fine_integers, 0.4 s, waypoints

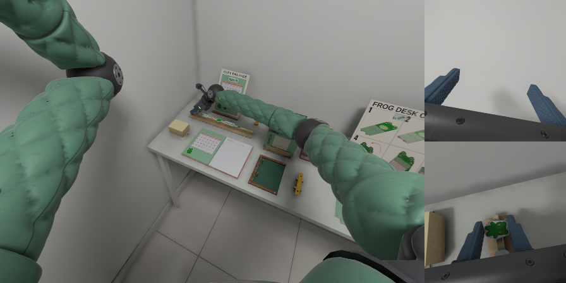R 1036 -103 50, 42 52 -74, 77 -63 0, 37. L 472 376 999, 59 74 32, 73 -30 -62, 110. Base. Head -12 47. Camera 144 -19 748, 66 -14 -74, -21 -98 0
103579,-10336,5046,-24148,-11435,-9275,3736,47226,37561,99882,-13510,-1310,-13083,11000,0,0,0,-2120,8216

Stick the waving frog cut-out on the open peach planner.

99172,-9901,7076,-24152,-11446,-9276,3556,47196,37594,99882,-13510,-1314,-13084,11000,0,4,4,-2111,8214
